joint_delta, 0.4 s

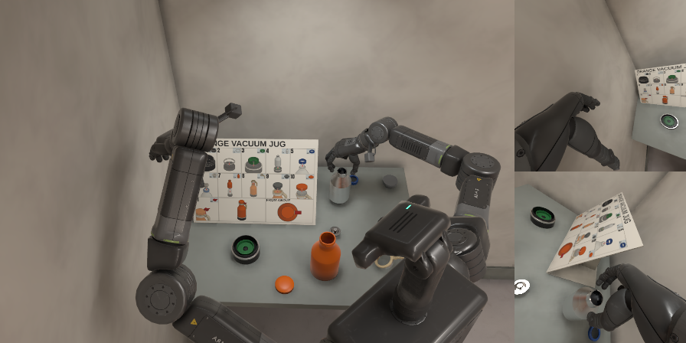R joints 60 67 -65 76 98 -51 -30, 524 -437 160, 0 0 -100, 87 50 0, 52, tips 15 13 124, 24 80 125, 7 80 125, -10 40 66, -21 39 60. L joints 112 22 -56 74 67 -112 43, 512 134 603, 0 0 -100, -100 0 0, 96, tips 15 12 123, 21 -106 124, 4 -106 125, -13 -107 122, -28 -104 102. Torso joints 373. Base. Camera -180 473 1418, 53 -41 -74, -65 -76 -4

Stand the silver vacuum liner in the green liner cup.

R492498499499500509497487t500506500i500492500m500492500r500500499l500500500 L500500500501500500500500 B500500500
